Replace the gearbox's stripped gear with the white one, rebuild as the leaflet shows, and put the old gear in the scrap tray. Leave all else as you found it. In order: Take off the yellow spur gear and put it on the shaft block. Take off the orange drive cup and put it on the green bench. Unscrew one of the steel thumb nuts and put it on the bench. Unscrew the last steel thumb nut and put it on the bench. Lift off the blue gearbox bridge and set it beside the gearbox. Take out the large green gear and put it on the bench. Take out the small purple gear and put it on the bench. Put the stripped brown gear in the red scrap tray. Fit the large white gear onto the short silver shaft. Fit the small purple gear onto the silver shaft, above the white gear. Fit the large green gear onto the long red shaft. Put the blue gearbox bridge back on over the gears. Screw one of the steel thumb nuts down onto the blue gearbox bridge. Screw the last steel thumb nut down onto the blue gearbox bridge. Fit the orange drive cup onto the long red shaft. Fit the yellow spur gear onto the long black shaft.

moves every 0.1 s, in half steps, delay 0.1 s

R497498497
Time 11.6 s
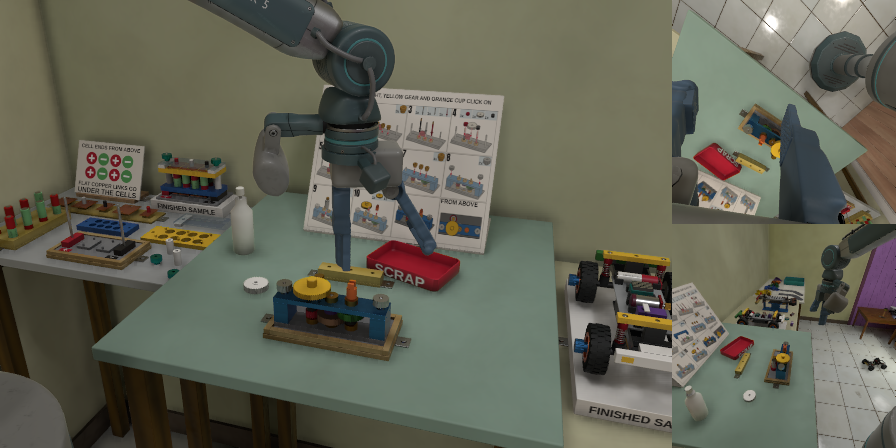C524 R504591424499600500400499494090e423486394

hold
R496496498 B500499500
R494496500 B499498500
R492498499 B499497500
R490498498 B499497500
R489496499 B499496500
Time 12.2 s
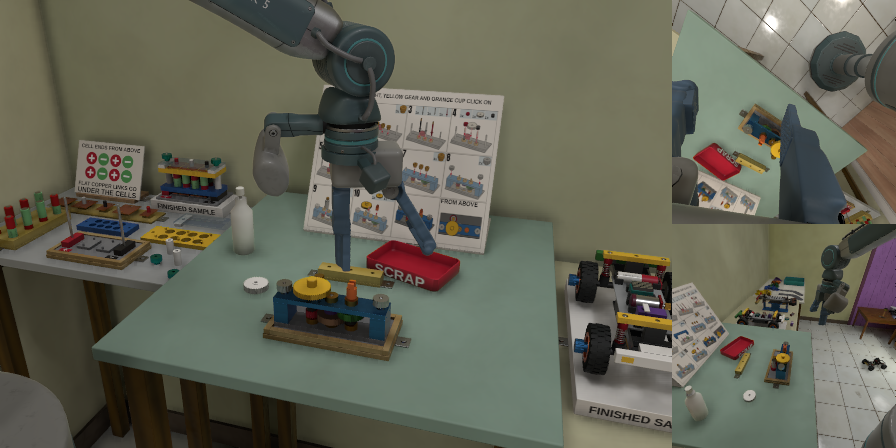C524 R504591424499600500400499494090e423486393

R486496502 B498495500
R486498502 B498494500
R484498500 B498493500
R483498502 B498492500
R479498503 B497491500
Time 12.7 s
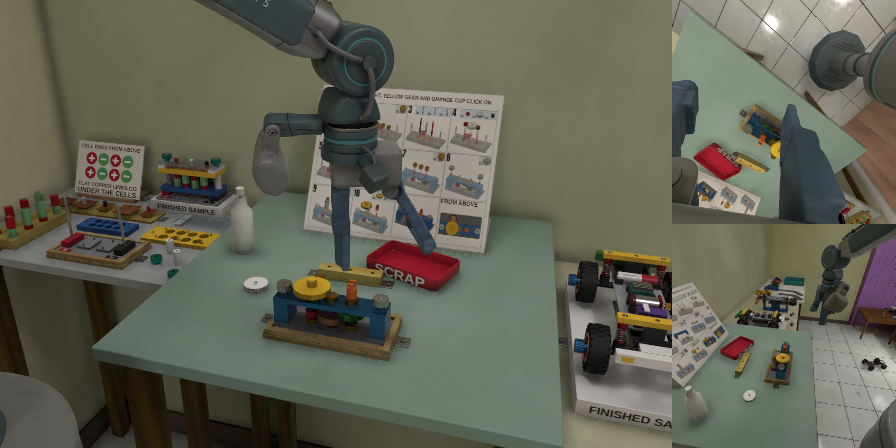C524 R504591424499600500400499494090e424485392

R477498501 B497491500
R477496501 B497490500
R476498502 B497489500
R476498505 B496488500
R474496504 B496488500
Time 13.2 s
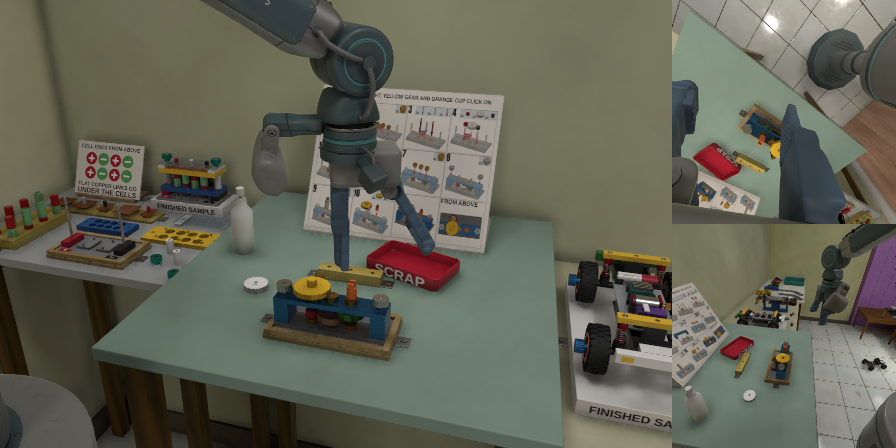C524 R504591424499600500400499494090e426483390

R471496504 B496488500
R470498505 B496487500
R468498506 B496486500
R470498505 B495486500
R467498505 B495486500
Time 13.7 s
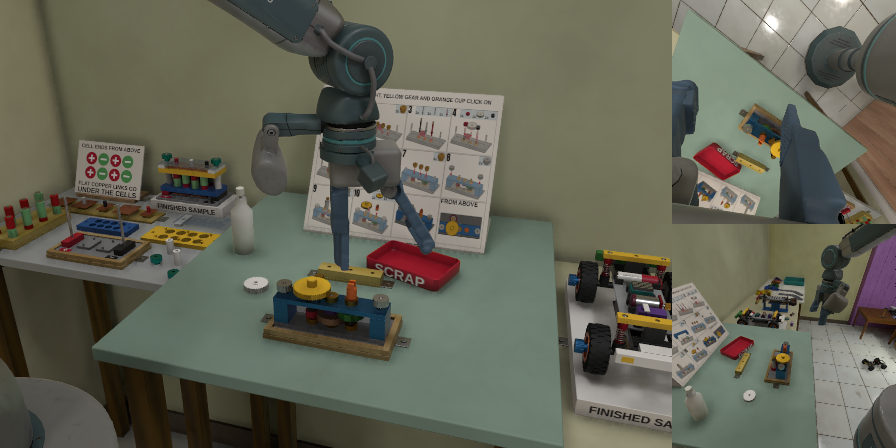C524 R504591425499600500400499494090e428482388

R466496503 B495485500
R466496506 B496484500
R467498508 B495484500
R466498506 B495484500
R463498503 B495484500
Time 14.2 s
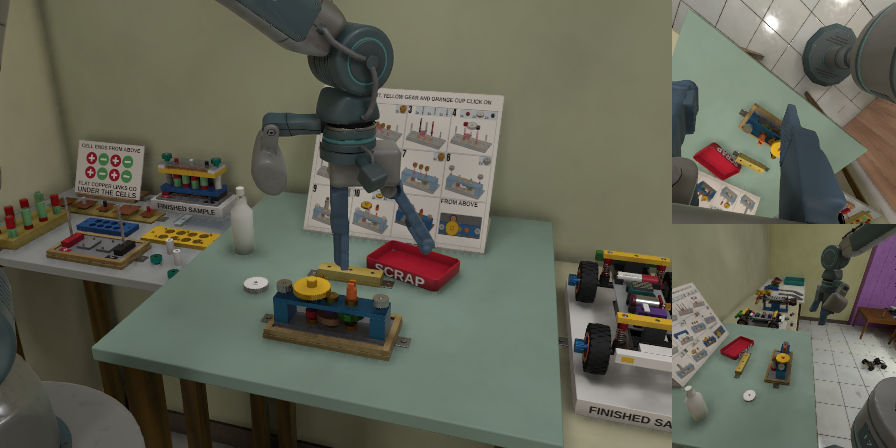C524 R504591425500600500400499494090e431480384

R463498506 B495484500
R464498507 B495483500
R464498507 B495483500
R466496506 B495483500
R463498506 B494484500
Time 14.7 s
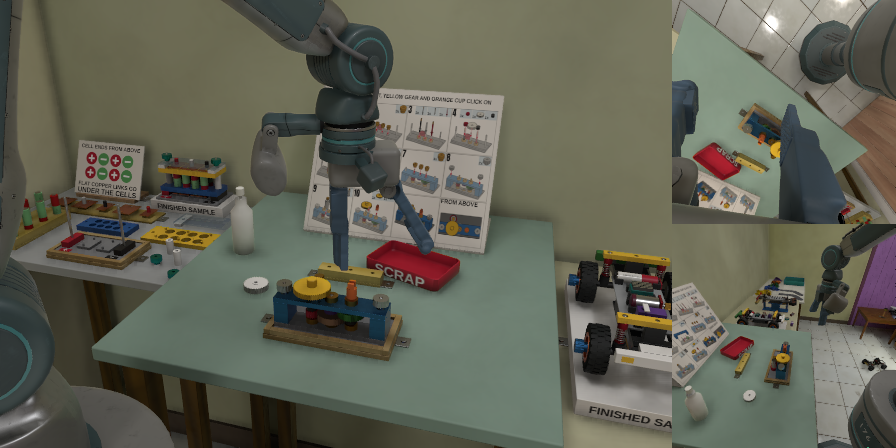C524 R504591425500600499400499494090e434478380

R463498506 B494484500
R463498506 B495483500
R464498507 B495483500
R466498506 B495484500
R464496504 B495484500
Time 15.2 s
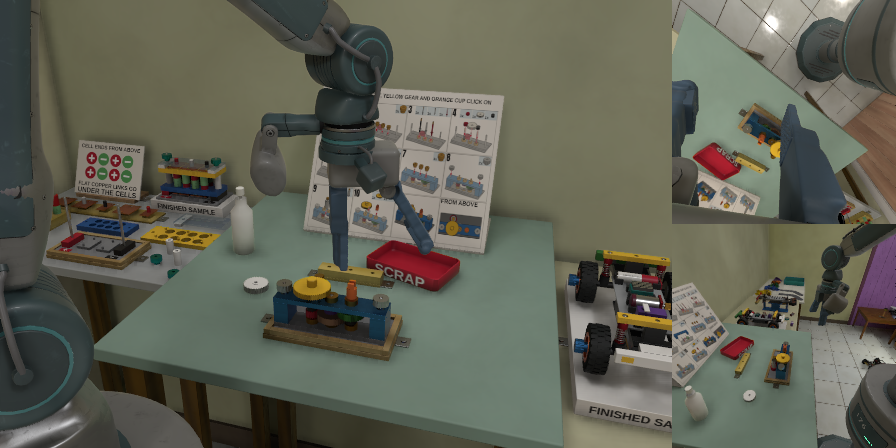C524 R503591425500600499400499494090e438478376

R464496504 B495484500
R466498506 B495484500
R467498505 B495485500
R467498505 B495486500
R469498503 B496486500
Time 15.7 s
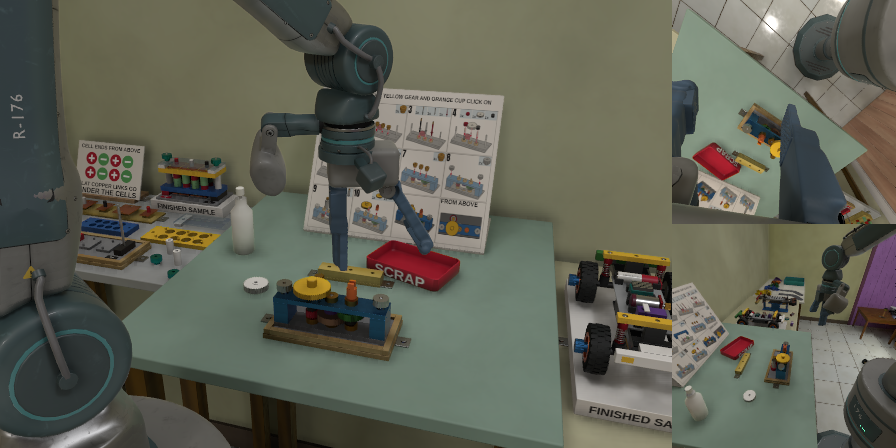C524 R503591424500600499400499494090e442477371

R470496505 B496486500
R473498505 B496487500
R471498504 B496487500
R471498504 B496488500
R474498504 B496489500
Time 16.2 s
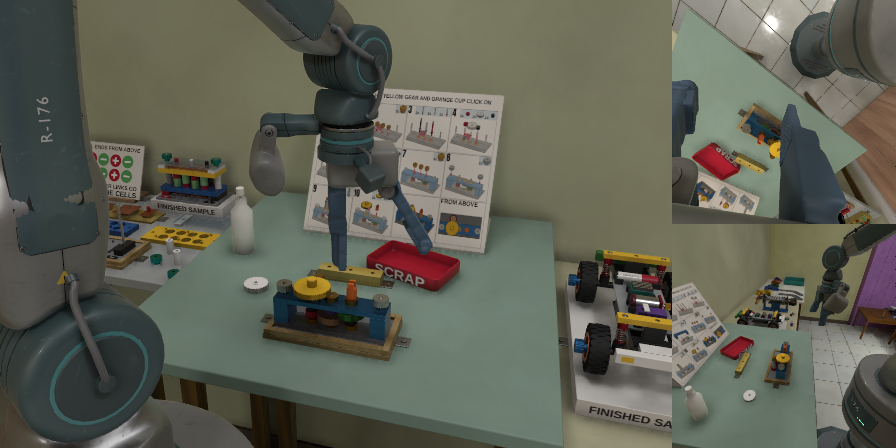C524 R503591424500600499400500494090e446477367

R476498502 B497489500
R477498501 B497490500
R480498504 B497491500
R481496503 B497492500
R482496500 B498492500
